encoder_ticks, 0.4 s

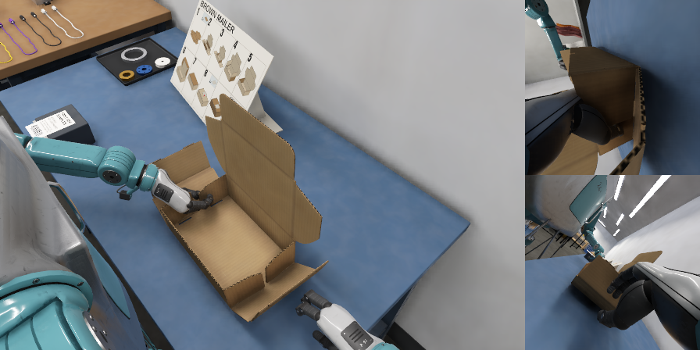R joints 10 42 -4 84 115 -87 -92, 375 -264 903, 4 59 -81, 5 81 59, 35, tips 15 21 124, 21 72 125, 4 72 125. L joints 6 44 -41 113 33 -20 -68, 422 138 840, 82 -5 -57, 6 100 0, 0, tips 17 -38 124, 20 -50 125, 7 -50 125. Torso joints 356. Base. Camera 120 -423 1597, 45 51 -73, 76 -65 0
2166,2524,1997,3000,3358,1060,1004,35,15,21,124,21,72,125,4,72,125,2112,2546,1580,3335,2421,1824,1274,0,17,-38,124,20,-50,125,7,-50,125,356,0,0,2048

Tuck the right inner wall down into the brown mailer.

2181,2467,1965,2941,3330,1070,950,53,15,13,124,21,81,125,4,81,125,2111,2547,1575,3325,2422,1838,1269,0,22,-69,109,19,-32,116,5,-40,119,356,0,0,2048
